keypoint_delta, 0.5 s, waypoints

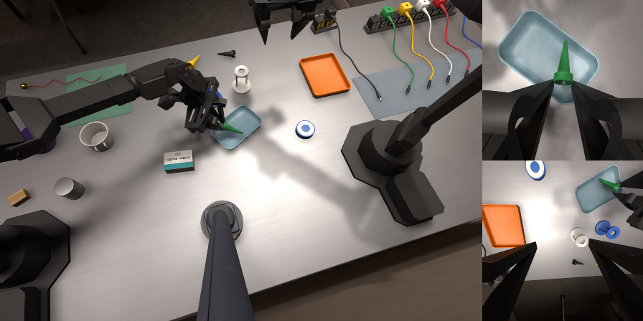R 86 422 485, -6 100 -1, -95 -6 -32, 66. L -58 596 355, 36 93 -8, -21 -1 -98, 22. Camera 644, 0 92 38, 100 0 0

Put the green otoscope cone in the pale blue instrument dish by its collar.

R500500500500499500500499500 L494525499511497509508496491
